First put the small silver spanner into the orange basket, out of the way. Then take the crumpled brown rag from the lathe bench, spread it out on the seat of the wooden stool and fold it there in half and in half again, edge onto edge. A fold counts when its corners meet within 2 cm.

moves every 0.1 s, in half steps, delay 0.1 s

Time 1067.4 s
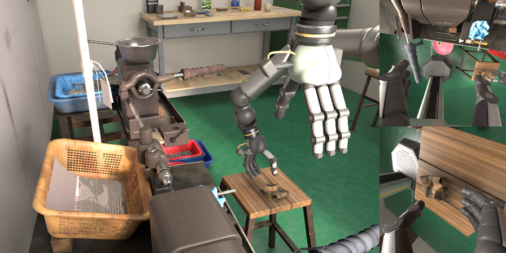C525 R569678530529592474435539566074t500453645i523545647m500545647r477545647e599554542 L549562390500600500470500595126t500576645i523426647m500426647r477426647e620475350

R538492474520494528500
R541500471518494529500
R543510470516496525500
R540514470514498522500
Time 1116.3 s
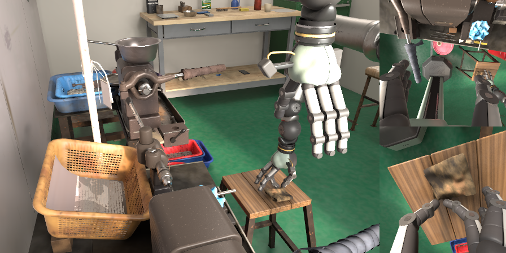C525 R582688525495600500401494488006t500484645i523583642m500508646r477582643e609545546 L548562390500600500470500595126t500576645i523426647m500426647r477426647e620475350

R503468501
R501478497
hold
R502498499
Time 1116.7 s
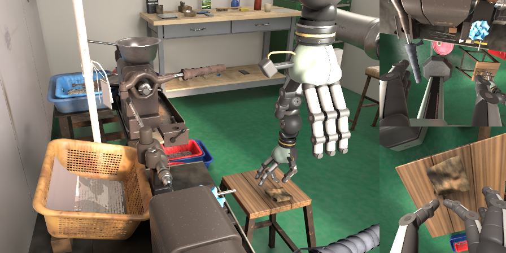C525 R582682525494600500401494488006t500484645i523583642m500508646r477582643e612541546 L549561390500600500470500595126t500576645i523426647m500426647r477426647e620475350

R502498499
R502494499
R502488499
R503484498
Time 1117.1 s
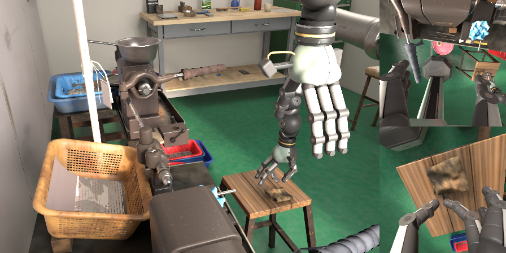C525 R582681525495600500401495488006t500484645i523583642m500508646r477582643e612541546 L548562390500600500470500595126t500576645i523426647m500426647r477426647e620475350

R503484498
R502490499
hold
hold
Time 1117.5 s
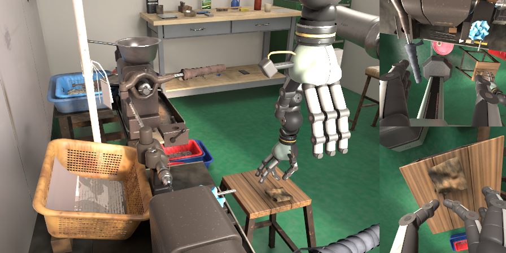C525 R582679525495600500401495488006t500484645i523583642m500508646r477582643e613539547 L548562390500600500470500595126t500576645i523426647m500426647r477426647e620475350

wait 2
Rt500485500
Rt500481501
Rt500481501
Rt500481499
Rt500486499
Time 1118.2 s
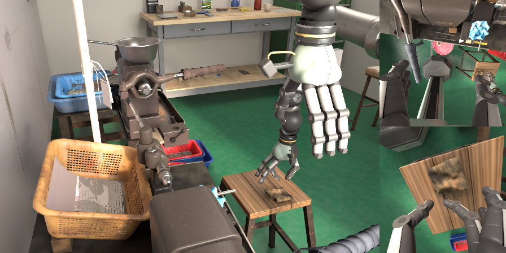C525 R582679525495600500401495488021t500470646i523583642m500508646r477582643e613539547 L548562390500600500470500595126t500576645i523426647m500426647r477426647e620475350

hold
hold
hold
hold
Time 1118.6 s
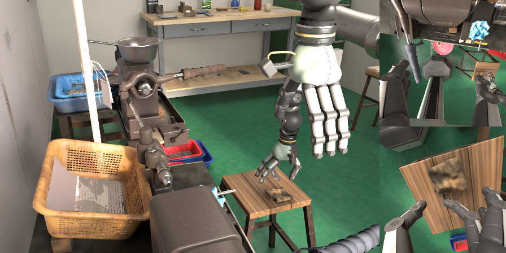C525 R582679525495600499401495488034t500456645i523583642m500508646r477582643e613539547 L548562390500600500470500595126t500576645i523426647m500426647r477426647e620475350

R494500490500496500500
R486504483500492500500
R485508481500492500500
R488512484500494500500
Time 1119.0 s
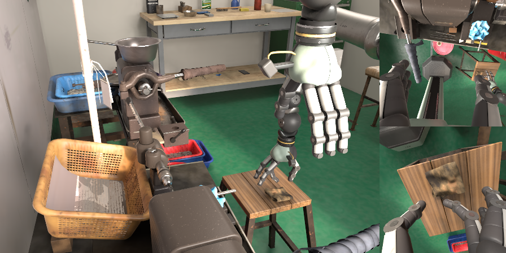C525 R580680523495600499401495484034t500456645i523583642m500508646r477582643e612540546 L548562390500600500470500595126t500576645i523426647m500426647r477426647e620475350

R494516490
R498516497
R502514499
R502512499
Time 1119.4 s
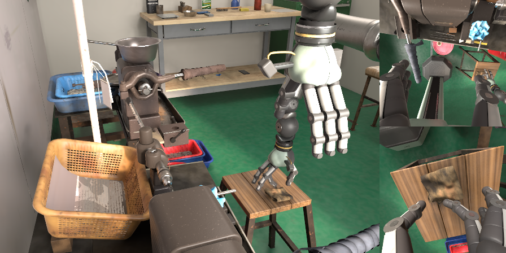C525 R578684521495600499402495482034t500456645i523583642m500508646r477582643e609544546 L548562390500600500470500595126t500576645i523426647m500426647r477426647e620475350

R503510501
R503510501
R502510499
R502508499
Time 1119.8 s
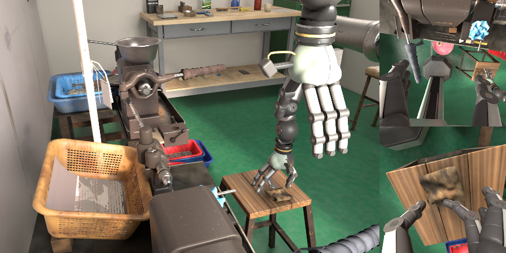C525 R579687521495600499402495482034t500456645i523583642m500508646r477582643e608546546 L548562390500600500470500595126t500576645i523426647m500426647r477426647e620475350

R502506499
R502504499
R502502499
R502502499
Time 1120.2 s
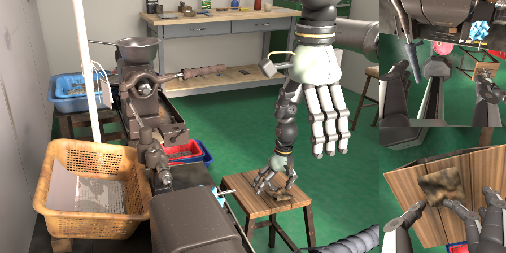C525 R579688521495600499402495482034t500456645i523583642m500508646r477582643e607547545 L548562390500600500470500595126t500576645i523426647m500426647r477426647e620475350

R502504499
hold
R502500499
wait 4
R502500499
R502502499
R502504499
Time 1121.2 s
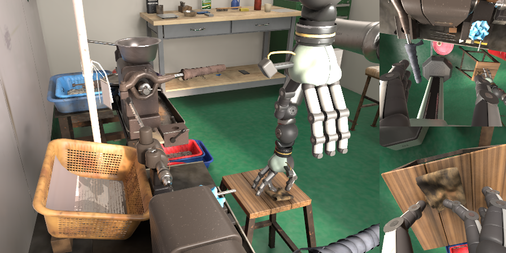C525 R579689521495600499402495482034t500456645i523583642m500507646r477582643e606548545 L548562390500600500470500595126t500576645i523426647m500426647r477426647e620475350

R502504499
Rt500499501
hold
hold
Rt500499501
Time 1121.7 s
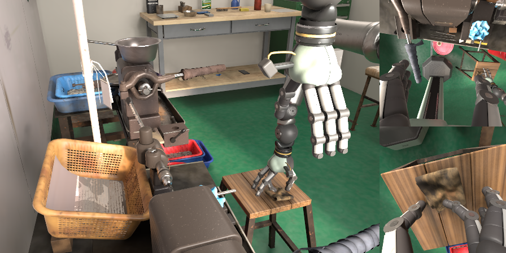C525 R578689521495600499402495482034t500456645i523583642m500507646r477582643e606548545 L548562390500600500470500595126t500576645i523426647m500426647r477426647e620475350

hold
hold
Rt500513500
hold
hold
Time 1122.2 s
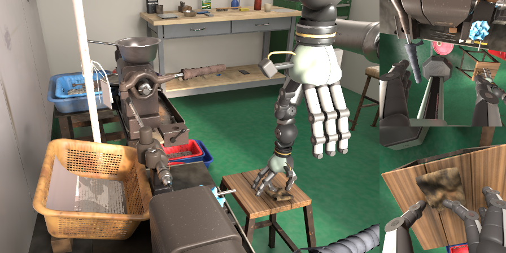C525 R579689521496600499402496482032t500458646i523583642m500507646r477582643e606548545 L548562390500600500470500595126t500576645i523426647m500426647r477426647e620475350

hold
hold
hold
hold
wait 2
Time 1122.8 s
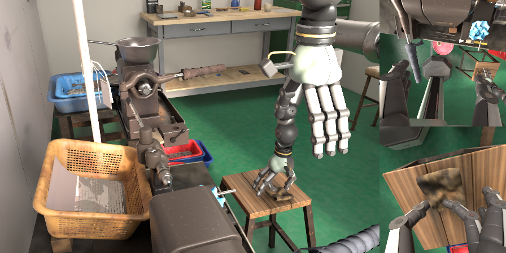C525 R579689521496600499402496482024t500466645i523583642m500508646r477582643e606548545 L549562390500600500470500595126t500576645i523426647m500426647r477426647e620476350

Rt500518499
hold
hold
Rt500511499
Rt500508499
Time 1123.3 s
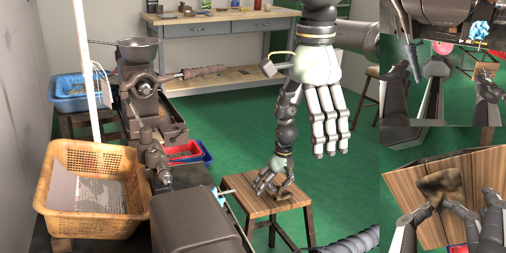C525 R579689521495600499402495482008t500481645i523583642m500507645r477582643e606549545 L548562390500600500470500595126t500576645i523426647m500426647r477426647e620476350

hold
hold
hold
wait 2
Rt500511499m500493495
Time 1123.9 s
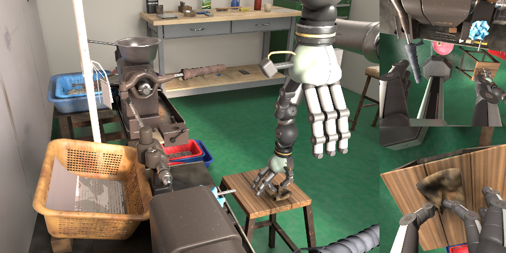C525 R578690521495600499402495482003t500485644i523583642m500507645r477582643e606548545 L548562390500600500470500595126t500576645i523426647m500426647r477426647e620475350

Rt500520492
Rt500521490
Rt500524486
Rt500517491
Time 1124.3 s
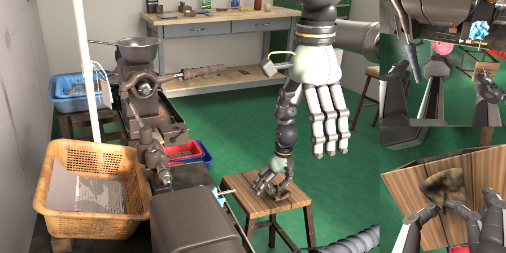C525 R579690521495600499402495482001t500492643i523583642m500511644r477582643e606549545 L548562390500600500470500595126t500576645i523426647m500426647r477426647e620475350

Rt500513493
Rt500511494m500488496
Rt500510494
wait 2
R500500500502500496500
R500500500502500492500
R500500500502500492500
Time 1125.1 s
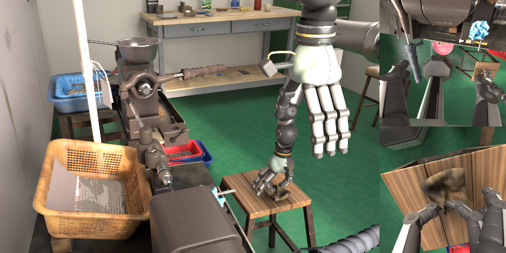C525 R579690521496600499402496482001t500493643i523583642m500512644r477582643e606549545 L548562390500600500470500595126t500576645i523426647m500426647r477426647e620475350

R500498500501500494500
hold
R502500499501500497500
hold
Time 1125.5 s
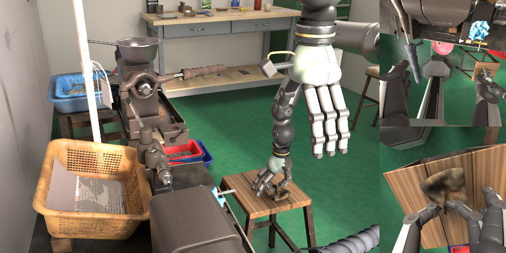C525 R578690521500600500402500482001t500493643i523583642m500512644r477582643e605550545 L548562390500600500470500595126t500576645i523426647m500426647r477426647e620475350

hold
hold
Rt500484502m500497502
Rt500479504
Rt500479504
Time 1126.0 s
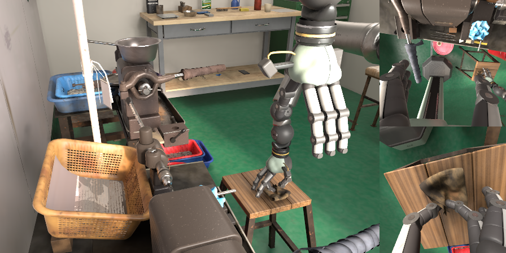C525 R578690521501600500402501482002t500491643i523583642m500511645r477582643e605550545 L548562390500600500470500595126t500576645i523426647m500426647r477426647e620475350

Rt500479502
Rt500480500
Rt500481499m500502501
Rt500483498
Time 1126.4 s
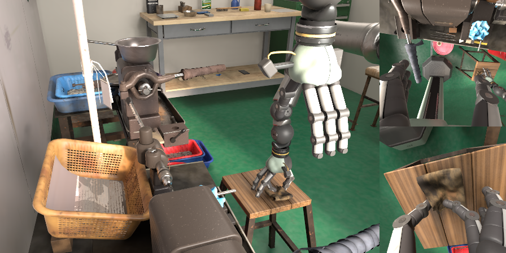C525 R578689521501600500402501482025t500465646i523583642m500508645r477582643e605550545 L548562390500600500470500595126t500576645i523426647m500426647r477426647e620475350

hold
hold
hold
Rt500499500
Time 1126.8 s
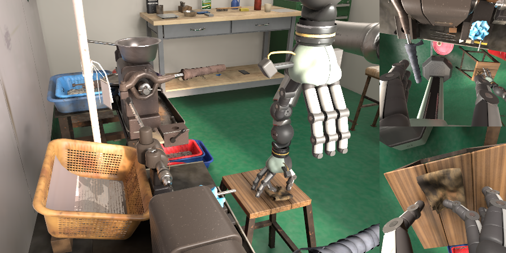C525 R578689521501600500402501482039t500451645i523583642m500508645r477582643e605550545 L548562390500600500470500595126t500576645i523426647m500426647r477426647e620475350

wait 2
R503494501
R503488501
R502484499m500501501
R501480497
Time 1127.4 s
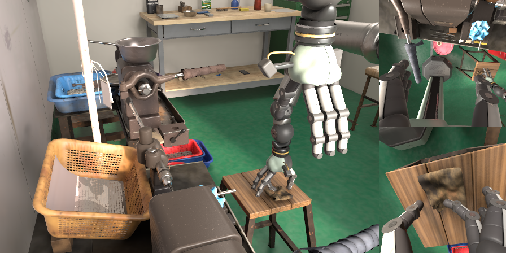C525 R578688521501600500402501482040t500451645i523583642m500509646r477582643e605549545 L548562390500600500470500595126t500576645i523426647m500426647r477426647e620475350

R502474499
R502470499
R502470499
R502472499
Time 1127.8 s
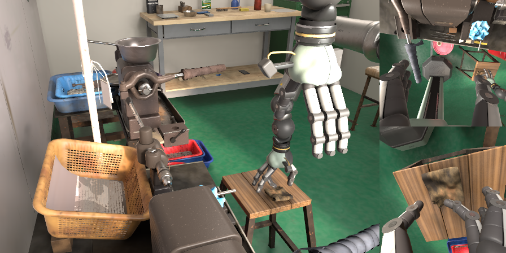C525 R578683521501600500402501482041t500451645i523583642m500510647r477582643e608544546 L548562390500600500470500595126t500576645i523426647m500426647r477426647e620475350

R503484501
hold
R502498499
hold
hold
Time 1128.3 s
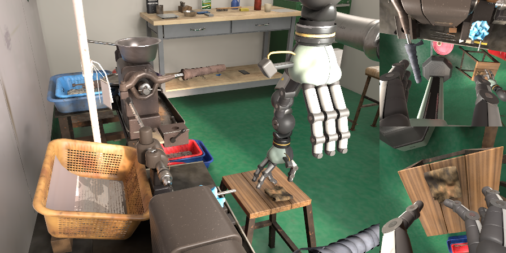C525 R578680521501600500402501482041t500451645i523583642m500510647r477582643e609543546 L548562390500600500470500595126t500576645i523426647m500426647r477426647e620475350

R502498499499496503500
R503496501498490504500
R504496502499482506500
R503496505498476508500
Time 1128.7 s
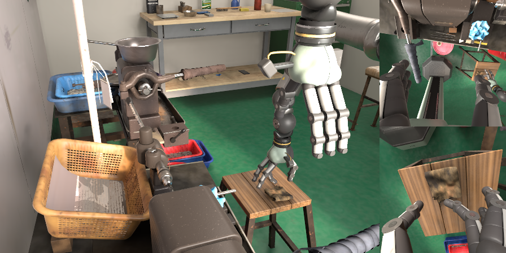C525 R578680521499600499403498475041t500451645i523583642m500510647r477582643e610542546 L548562390500600500470500595126t500576645i523426647m500426647r477426647e620475350

R503494508496470509500
R503492508495466510500
R503494505495466510500
R503494505495466510500
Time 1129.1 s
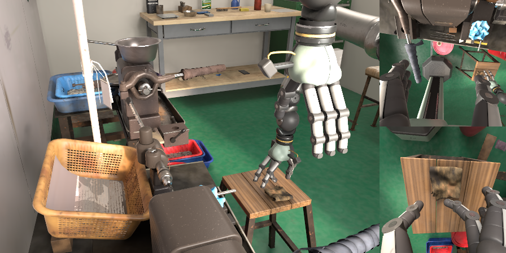C525 R579679523493600495411491455041t500451645i523583642m500510647r477582643e612539546 L548562390500600500470500595126t500576645i523426647m500426647r477426647e620475350

R503494508495466510500
R503494508495466510500
R504494507496466512500
R504494507496466512500e510496501
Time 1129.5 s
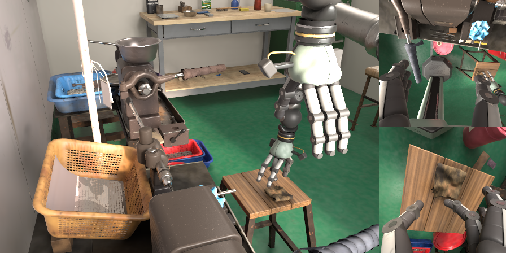C525 R579678524487599489427483434041t500451645i523583642m500510647r477582643e614536546 L548562390500600500470500595126t500576645i523426647m500426647r477426647e620475350

R504494507495466510500
R502494506495466510500
R503494508495466510500
R504496507495466510500
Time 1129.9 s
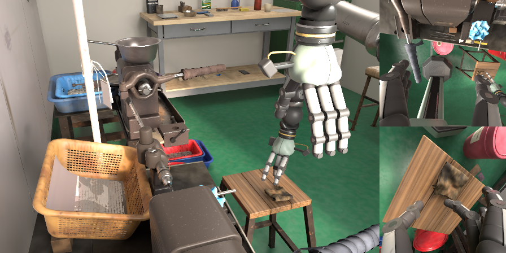C525 R579677526483597481449475418041t500451645i523583642m500510647r477582643e615534547 L548562390500600500470500595126t500576645i523426647m500426647r477426647e620476350

R503498505495468510500
R502500506495468510500
R502500506495466510500
R504502507496466509500
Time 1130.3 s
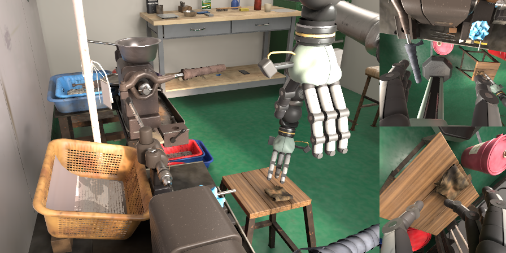C525 R579677527482594473473468409041t500451645i523583642m500510647r477582643e615534546 L548562390500600500470500595126t500576645i523426647m500426647r477426647e620476350

R503502508496466509500
R502502506495466510500
R503502508496466512500
R503502508496466512500
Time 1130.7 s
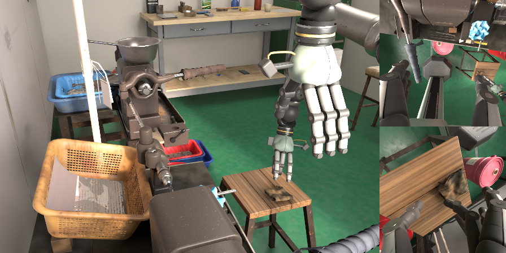C525 R580678529483592464504464407041t500451645i523583642m500510647r477582643e613537546 L548562390500600500470500595126t500576645i523426647m500426647r477426647e620476350

R502500506495466510500
R502500506495466510500
R502502506495466510500
R502502506496468509500
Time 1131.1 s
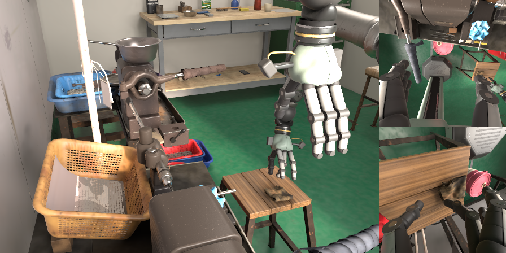C525 R580678530486589457528462412041t500451645i523583642m500510647r477582643e612538546 L548562390500600500470500595126t500576645i523426647m500426647r477426647e620476350

R502502506496470509500
R502500503496474509500
R501500502499482506500
R502500503499488503500
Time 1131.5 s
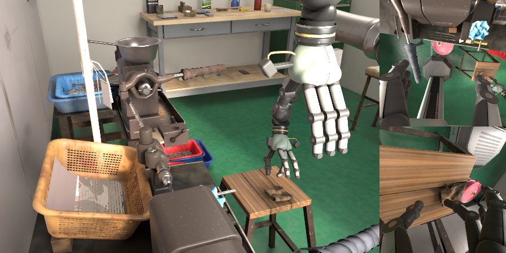C525 R580679531490587452549462421041t500451645i523583642m500510647r477582643e610541546 L548562390500600500470500595126t500576645i523426647m500426647r477426647e620476350

hold
hold
hold
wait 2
R501498494504500500500
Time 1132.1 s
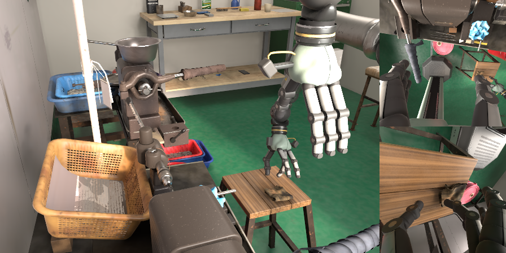C525 R580679532491587451552462423041t500451645i523583642m500510647r477582643e609542546 L548562390500600500470500595126t500576645i523426647m500426647r477426647e620476350

R502498489511500498500
R505498482517500496500
R508498479525500494500
R507498474531500492500
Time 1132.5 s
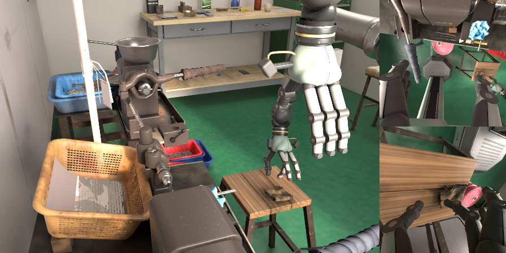C525 R581679528494592462551470419041t500451645i523583642m500510647r477582643e610538546 L548562390500600500470500595126t500576645i523426647m500426647r477426647e620476350

R507498470533500493500
R507500470533500493500
R508500471533498493500
R506500475527498494500
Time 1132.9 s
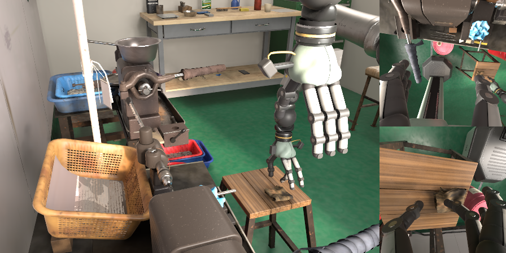C525 R582680523498599484550487414041t500451645i523583642m500510647r477582643e610537546 L548562390500600500470500595126t500576645i523426647m500426647r477426647e620476350

R504502481521500496500
R504508488512500497500
R501514494506500498500
R502516499
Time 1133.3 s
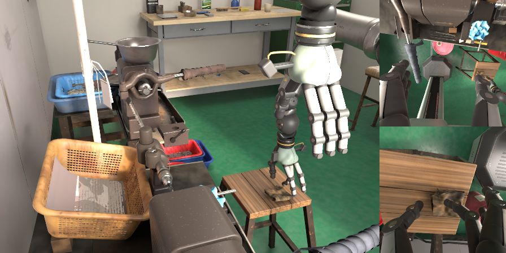C525 R582682520501600497550497414041t500451645i523583642m500510647r477582643e607542545 L548562390500600500470500595126t500576645i523426647m500426647r477426647e620476350

R503514501
R503514498
R502512499
R500510500
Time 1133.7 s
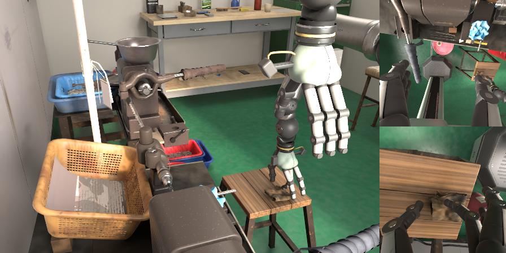C525 R583685520502600497550497413041t500451645i523583642m500510647r477582643e606544545 L548562390500600500470500595126t500576645i523426647m500426647r477426647e620476350

R502510499
R502510499
R502508499
R502506499
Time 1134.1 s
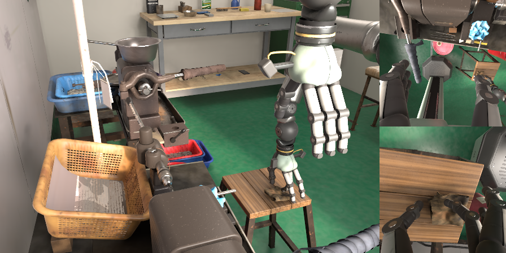C525 R582687520502600497550497413041t500451645i523583642m500510647r477582643e606546545 L548562390500600500470500595126t500576645i523426647m500426647r477426647e620476350

R502504499
R502502499
R502502499
R502504499
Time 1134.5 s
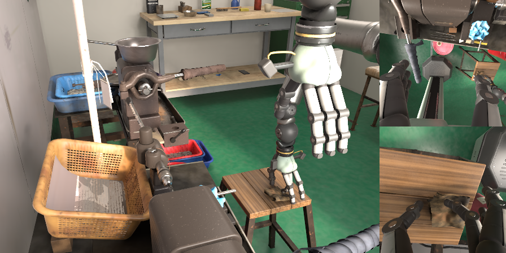C525 R582689520501600498550497413041t500451645i523583642m500510647r477582643e605547545 L548562390500600500470500595126t500576645i523426647m500426647r477426647e620476350

R502504499
hold
hold
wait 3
R501502502497500499500
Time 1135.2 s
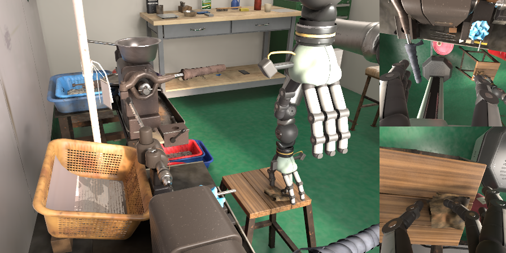C525 R583689520502600497550497413040t500451645i523583642m500509646r477582643e605548545 L548562390500600500470500595126t500576645i523426647m500426647r477426647e620476350

R501502502496500498500
hold
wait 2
Rt500518500
Rt500519500
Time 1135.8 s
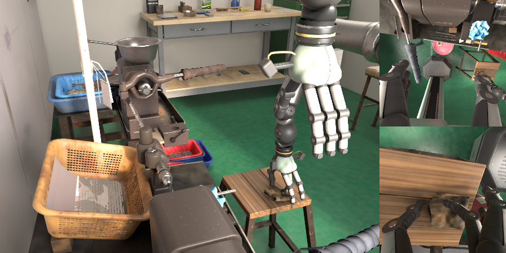C525 R583689520503600496550495414040t500451645i523583642m500508646r477582643e605548545 L548562390500600500470500595126t500576645i523426647m500426647r477426647e620476350

hold
hold
hold
hold
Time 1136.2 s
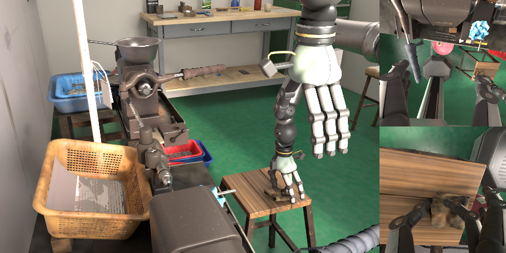C525 R582689520503600496550495414023t500468645i523583642m500509646r477582643e605548545 L548562390500600500470500595126t500576645i523426647m500426647r477426647e620476350

hold
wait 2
Rt500517499
hold
hold
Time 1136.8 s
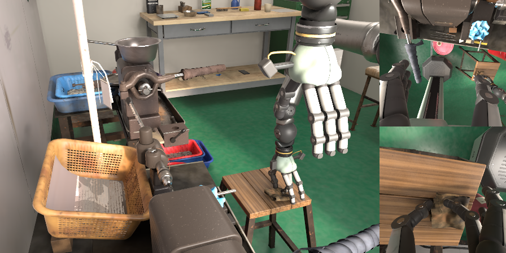C525 R583689520503600496550495414013t500478645i523583642m500509646r477582643e605548545 L548562390500600500470500595126t500576645i523426647m500426647r477426647e620476350

Rt500509499
hold
hold
hold
hold
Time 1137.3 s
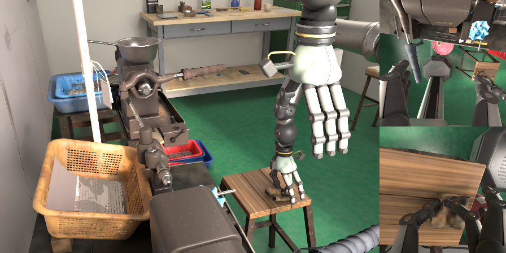C525 R583689520503600496550495414005t500486644i523583642m500509646r477582643e605548545 L548562390500600500470500595126t500576645i523426647m500426647r477426647e620476350

hold
Rt500520493m500490495
Rt500518494
Rt500515494
Rm500489494
Rt500511495
hold
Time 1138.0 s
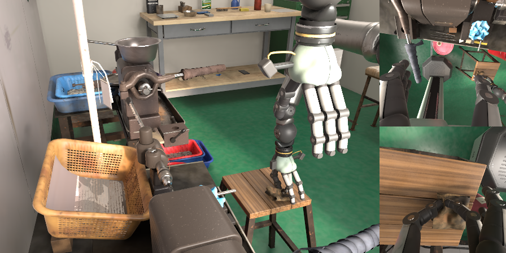C525 R582690520503600496550495414001t500492643i523583642m500511645r477582643e605548545 L548562390500600500470500595126t500576645i523426647m500426647r477426647e620476350

Rm500487494
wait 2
R502498499504500502500
R501498497505500504500
R503498498508500505500
R503498498508500505500
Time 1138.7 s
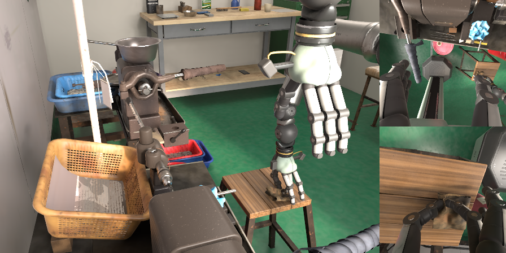C525 R582689520501600498550497414001t500492643i523583642m500511645r477582643e605548545 L548562390500600500470500595126t500576645i523426647m500426647r477426647e620476350

hold
hold
hold
Rt500484501m500499501
Rt500482502
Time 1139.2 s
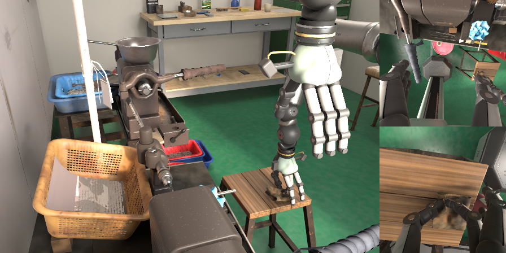C525 R583689520499600501550501413001t500492643i523583642m500511645r477582643e605548545 L548562390500600500470500595126t500576645i523426647m500426647r477426647e620476350

Rt500481502
Rt500480502m500500501
Rt500480500
Rt500482499
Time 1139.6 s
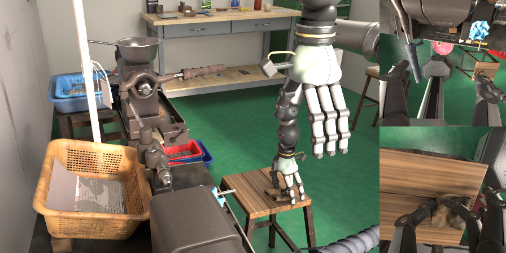C525 R583689520499600501550501413018t500474645i523583642m500509646r477582643e605548545 L548562390500600500470500595126t500576645i523426647m500426647r477426647e620476350

Rt500487499
hold
hold
hold
